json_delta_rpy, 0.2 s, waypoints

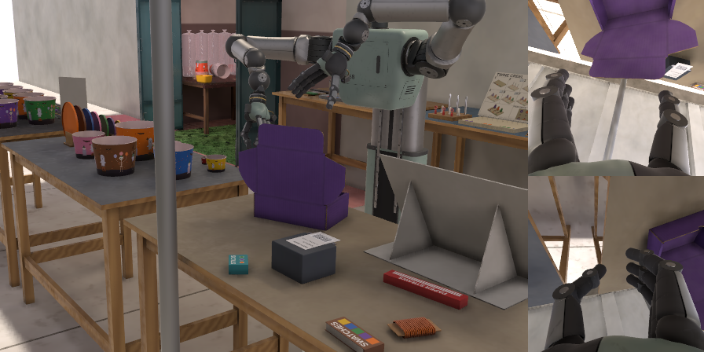R 447 -229 172, 36 26 -90, -10 97 24, 29, tips 0 -24 145, 23 23 147, 0 23 147, -23 23 147. L 544 105 380, 57 -21 -79, 12 98 -17, 126, tips 0 76 145, 23 -74 147, 0 -74 147, -23 -74 147. Base. Camera 1990 1282 625, -70 -67 -25, -69 72 1

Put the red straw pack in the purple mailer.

{"right": {"position": {"x": 0.0, "y": -0.1, "z": -0.2}, "thumb": {"thumb_x": 0.0, "thumb_y": 0.3, "thumb_z": -0.1}, "index": {"index_x": 0.0, "index_y": 0.8, "index_z": -0.6}, "middle": {"middle_x": 0.0, "middle_y": 0.1, "middle_z": -0.1}, "ring": {"ring_x": 0.0, "ring_y": -0.3, "ring_z": -0.4}}, "left": {"position": {"x": 0.2, "y": -0.1, "z": 0.1}, "rotation": {"roll": -0.1, "pitch": 0.0, "yaw": 0.0}, "thumb": {"thumb_x": 0.0, "thumb_y": -0.2, "thumb_z": 0.1}, "index": {"index_x": 0.0, "index_y": 0.1, "index_z": 0.1}, "middle": {"middle_x": 0.0, "middle_y": 0.8, "middle_z": 0.4}, "ring": {"ring_x": 0.0, "ring_y": 0.1, "ring_z": 0.1}}, "base": {"forward": 12.2, "left": 48.4, "turn_left": -4.2}}
